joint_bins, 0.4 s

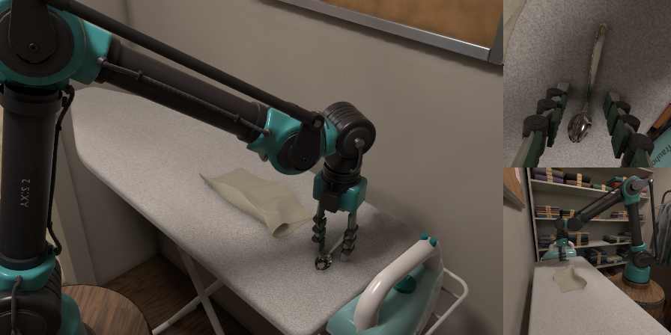R joints -20 16 122 0 90 -39, 732 145 901, 0 0 -100, 86 -52 0, 41. Camera 602 -586 1569, -3 83 -56, 100 4 0

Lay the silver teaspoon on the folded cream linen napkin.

128 128 128 128 128 128 2
